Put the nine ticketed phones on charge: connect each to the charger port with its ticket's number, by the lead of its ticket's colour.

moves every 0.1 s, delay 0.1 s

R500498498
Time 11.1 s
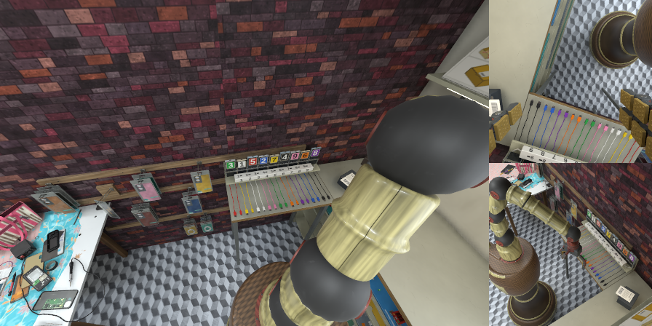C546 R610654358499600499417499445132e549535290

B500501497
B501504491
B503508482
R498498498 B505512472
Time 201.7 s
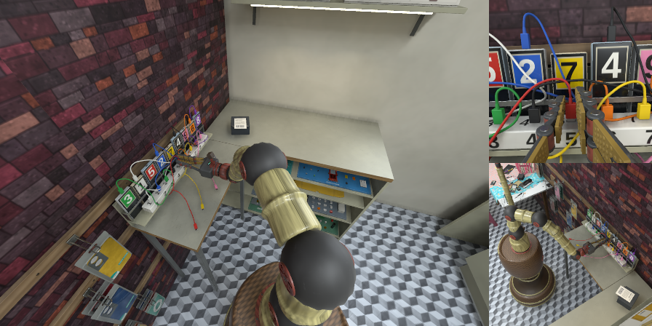C546 R423662412405500532532500595015e510581327

R501509498499500499500
R501509498
R501507498
hold
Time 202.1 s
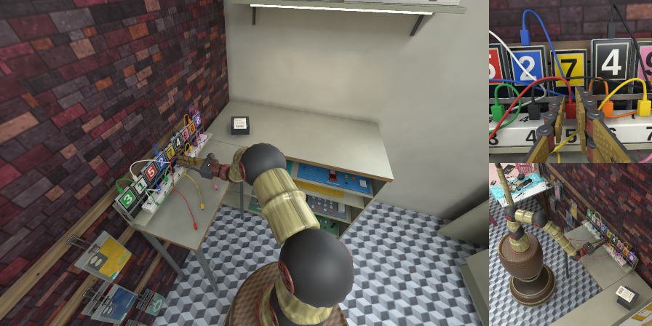C546 R423663412405499531531500595015e509582327

hold
R500503498499500499500
R500499499500500500500
R500498499
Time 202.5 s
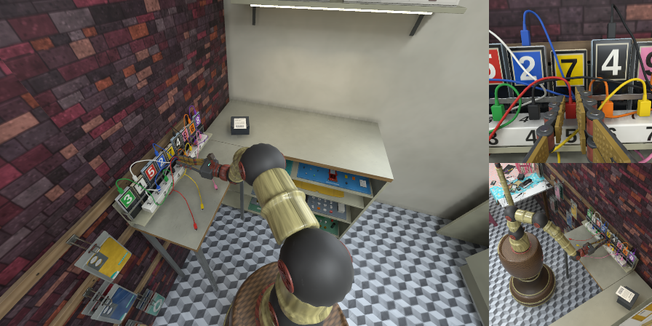C546 R423663412405499531531500595015e509582328

hold
Re501503497
hold
hold
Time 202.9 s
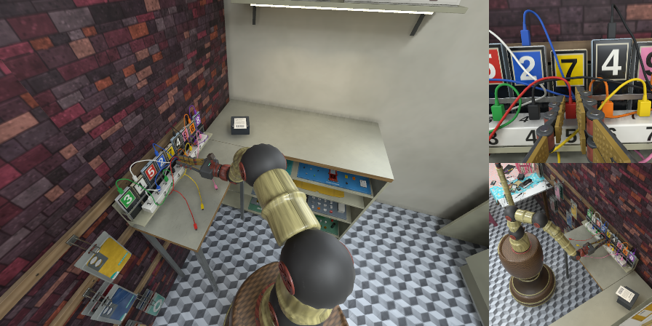C546 R423663411405499531531500595015e510582327

R500498499500500500510
R500498499500500500507
hold
hold
hold
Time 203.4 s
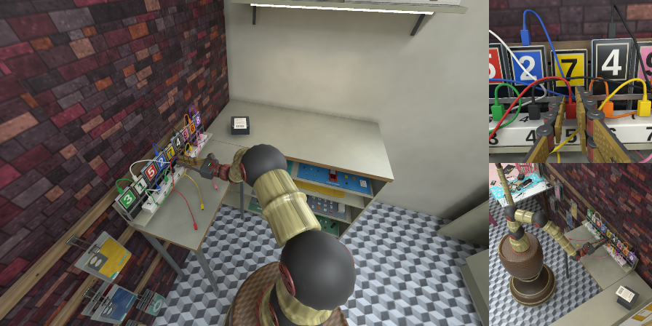C546 R423663411405500531531500595017e510582326

hold
R502498499
R510496496
R520494492501499499500
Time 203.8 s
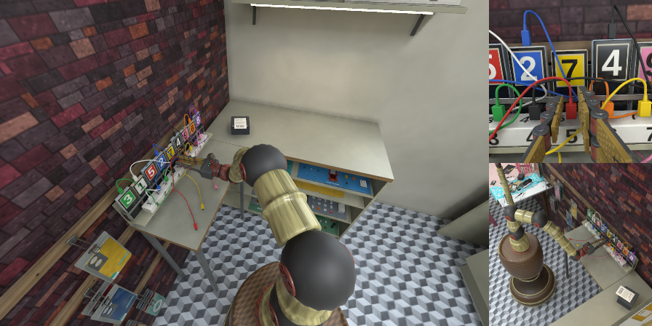C546 R424663411405499531531500595022e510582326

R528492485507498492500
R529491479514496484500
R523491476521493477500
R515493476526490472500e511474467
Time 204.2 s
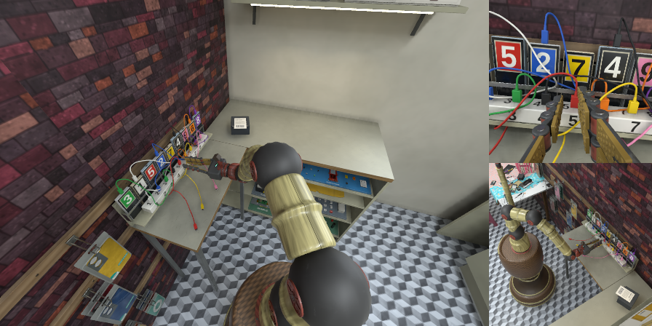C546 R434660404405510529527483595022e516575319

R511495479528487470500e508476467
R510495480528485470500
R510495480528482471500
R510495479527479472500
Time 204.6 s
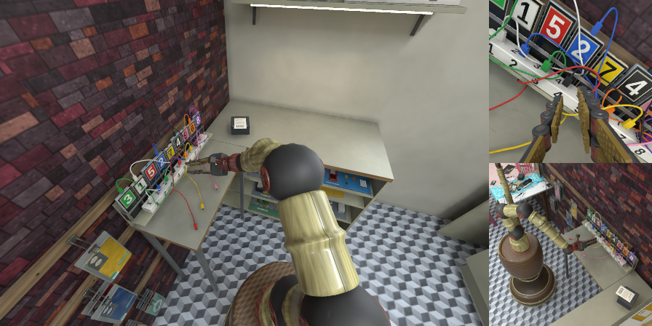C546 R439659396411540521493442581022e520564305

R510494480526477473500
R511494480525475474500
R510495480523472475500
R510495480521471475500
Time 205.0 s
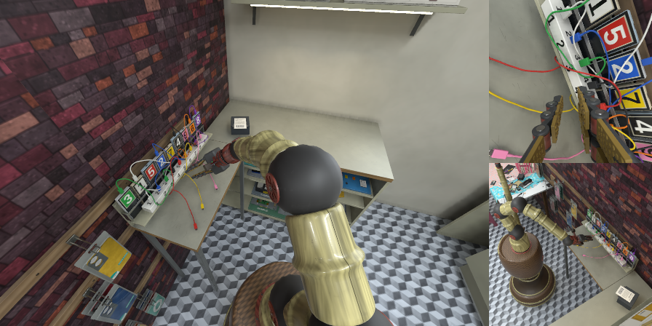C546 R443657387425565513446429545022e521556295

R509496480520469475500
R509496479519467476500
R509497478517466477500
R508498478515465478500
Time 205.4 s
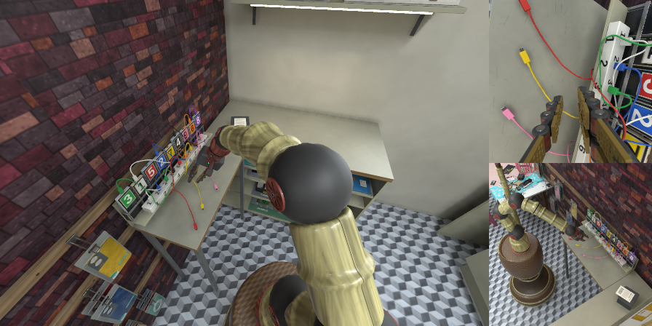C546 R447657379448585505415448494022e521551290

R507499478512464478500
R507499479510463478500
R507500479508462478500
R506501478507461479500
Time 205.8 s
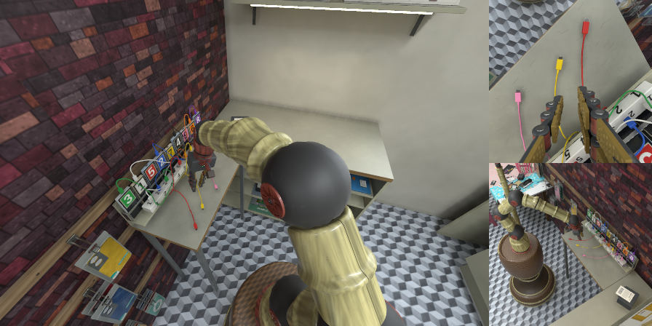C546 R450657370475597501420480443022e518548287

R505502479505458482500
R504502480503456486500
R503503482502453491500
R503503483501450496500
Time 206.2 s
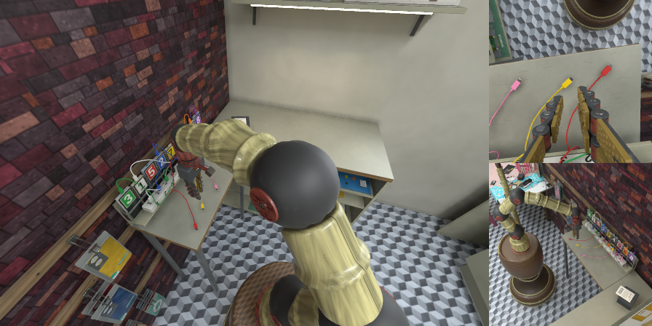C546 R452658362498600500467500406022e515548287

R503503483500449499500
R502503484500448500500
R501504484500448500500
R501504485500448500500
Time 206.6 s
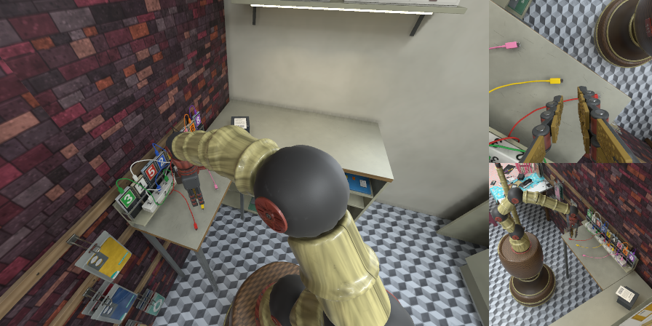C546 R452660355500600501540501408022e516547284

R501505485500449500500
R500504485500449500500
R500505484500448499500
R500505484500448499500
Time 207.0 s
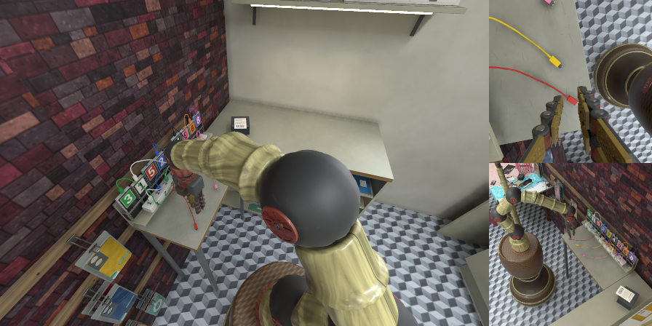C546 R452663349500600500592500460022e517546281

R500507481500450500500
R500508478500453500500
R500509477500466500500
R499508478500480500500
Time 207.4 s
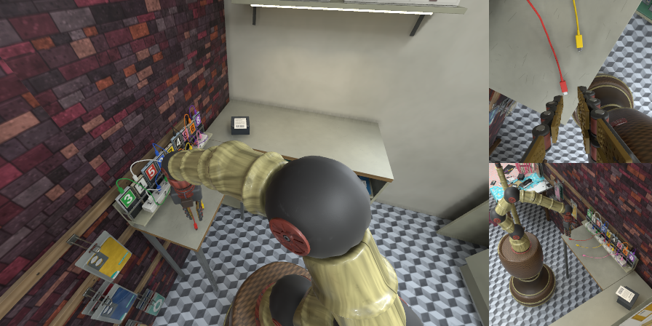C546 R451666341500600500596500529022e519546278

R500505487500491500500
R501501495
hold
hold
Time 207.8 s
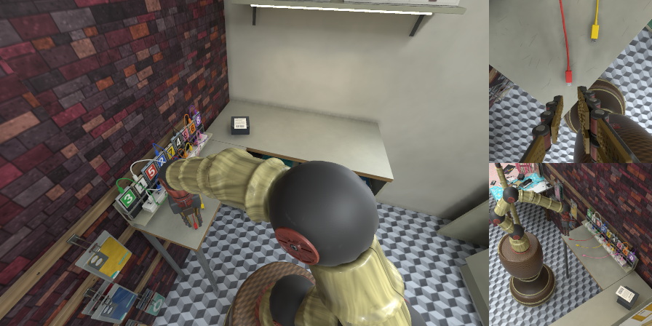C546 R451668336500600501592500540022e520546277

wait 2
R502498500
Re504509497
R502498500
hold
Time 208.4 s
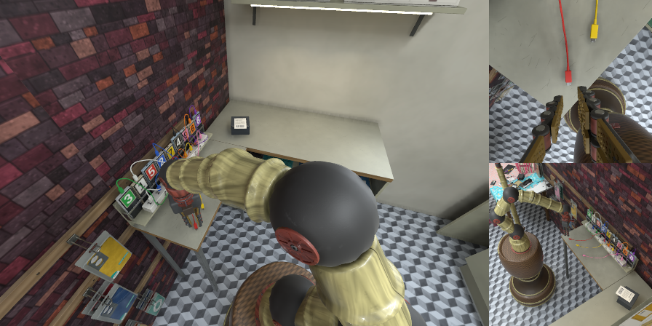C546 R451668336500600500592500540022e520547276

hold
hold
R499504504500500501497
R496511509
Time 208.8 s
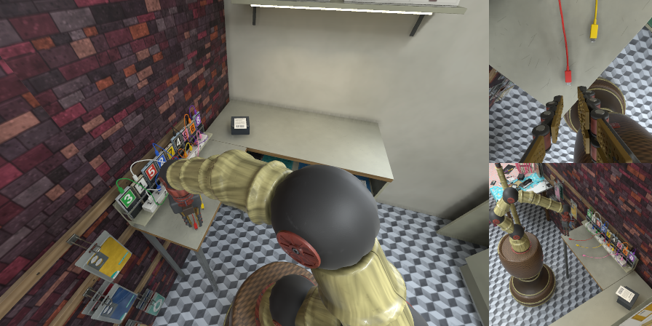C546 R451668336500600500592500540022e520547276

R493519515
R491524518500500500500
R493527515
R496526510
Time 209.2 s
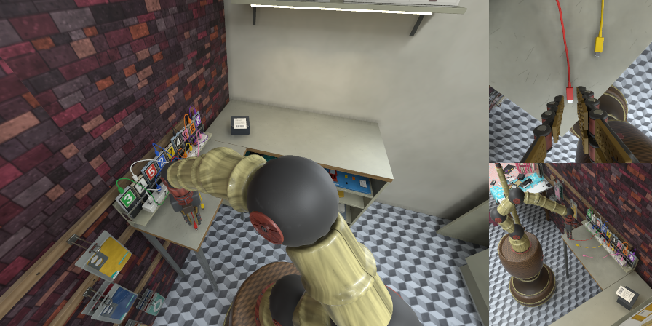C546 R448678343500600500592500540019e514550283

R499520504
R500514501
R501507499
hold
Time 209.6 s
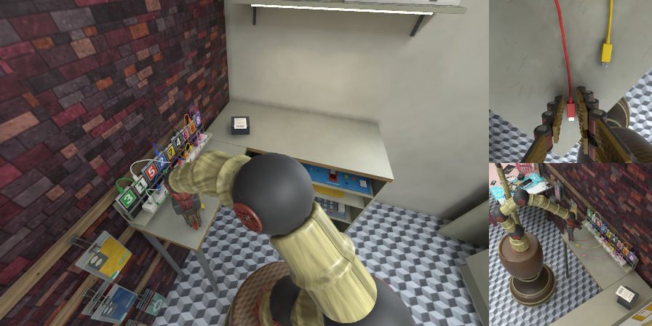C546 R447686344500600500592500540019e509553287

hold
R501500499500500500481
hold
hold
hold
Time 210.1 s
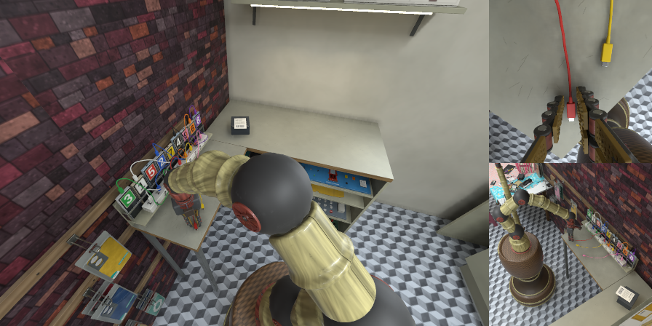C546 R447686344500600500592500540019e508553288

hold
hold
hold
hold
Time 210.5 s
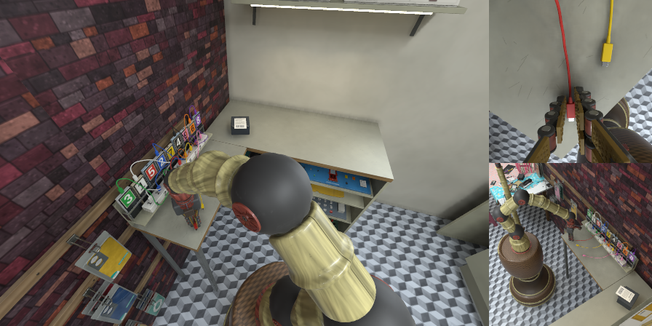C546 R447686344500600500592500540012e508554288

hold
hold
R501499500
hold
hold
Re486477513
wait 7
R501494500
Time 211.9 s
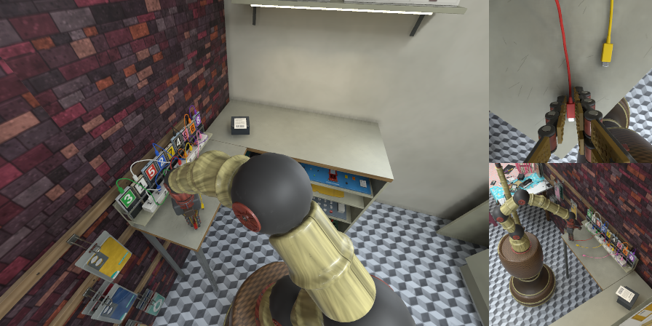C546 R447686345500600500592500540011e508554288

R501485500
R500472501503499502500
R498461504508497504500
R493456508514494508500
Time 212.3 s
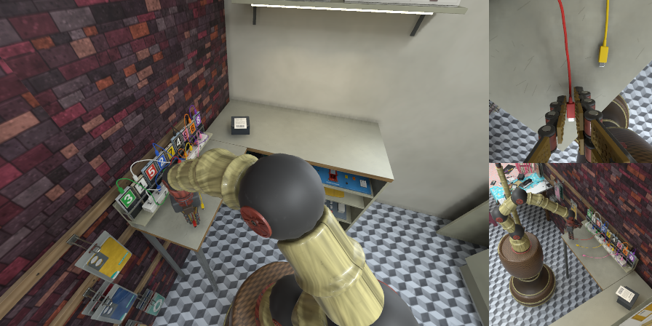C546 R446679345498600503591500541011e511552285

R488460513520491511500
R484465517523489514500
R482467519524489517500
R482469520522490518500
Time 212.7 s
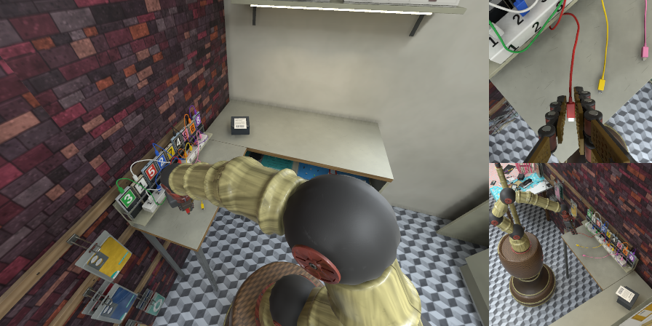C546 R440663351479593530585502553011e524548273

R483471519518491518500
R484472519516491517500
R485473520515491517500
R486473521515491517500
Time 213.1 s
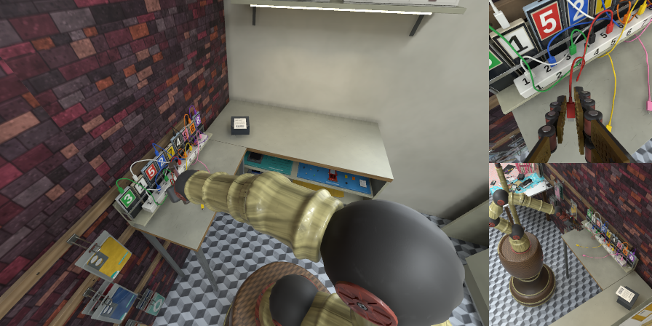C546 R432651359453574547576506565011e532549266

R486472526515491518500
R484469531516488521500e485495515
R479470534517483524500
R478462536519481526500
